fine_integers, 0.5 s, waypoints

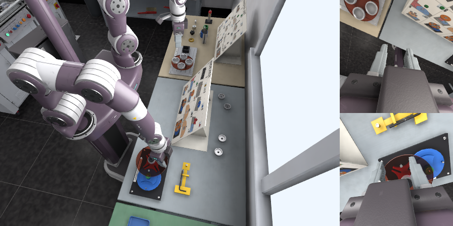R 371 -126 924, 18 0 -98, -1 -100 0, 52. L 226 401 1132, 0 0 -100, 45 -89 1, 38. Base. Camera 520 -375 1737, -23 50 -84, 93 38 -3
37112,-12563,92354,31269,-148,2869,5206,22614,40104,113161,30519,7223,44,3783,0,0,0

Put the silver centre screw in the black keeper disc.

46786,-8719,87198,31445,961,188,5206,22921,40161,113078,30522,7227,0,3783,-2,2,0
